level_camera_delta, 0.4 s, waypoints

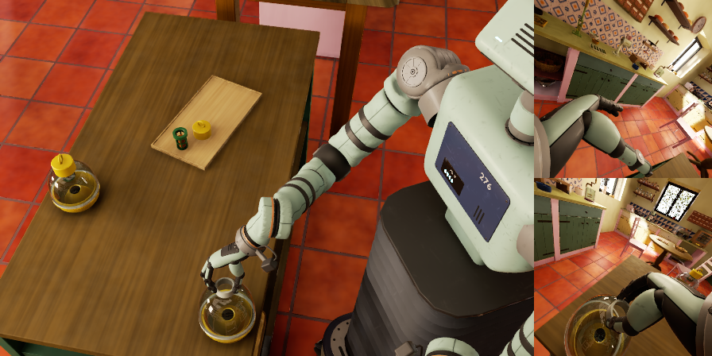R -93 1020 501, -3 93 -36, -100 0 9, 31, tips 13 17 104, 17 58 105, 3 63 106. L 73 858 239, -87 28 40, 32 -28 90, 81, tips 13 10 103, 18 -89 104, 3 -89 105. Base. Camera 1987, 0 79 61, 100 0 0

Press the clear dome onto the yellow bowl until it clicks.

R500502498499500500485t501527492i499486496m501487496 L500500500500500500500 B500500500
